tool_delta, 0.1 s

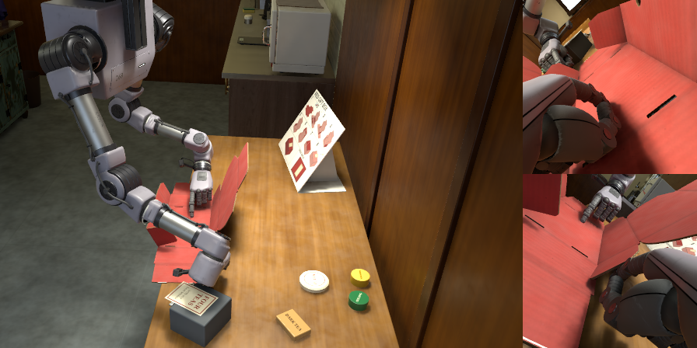R -98 976 1148, 3 94 33, 8 -34 94, 0, tips 33 78 94, 26 110 121, 5 40 64, -11 38 58, -27 36 54. L -178 990 1499, 5 97 -26, 0 26 97, 0, tips 33 -78 95, 26 -110 121, 5 -40 64, -11 -37 58, -27 -36 55. Base. Camera 1763, 2 49 87, 100 -5 0

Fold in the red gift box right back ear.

R531504498498499503500t500500500i500501500m500500500r500500500l500500500 L504508507495500501500t500499499i498523505m500500500r500500501l500500500 B500500500
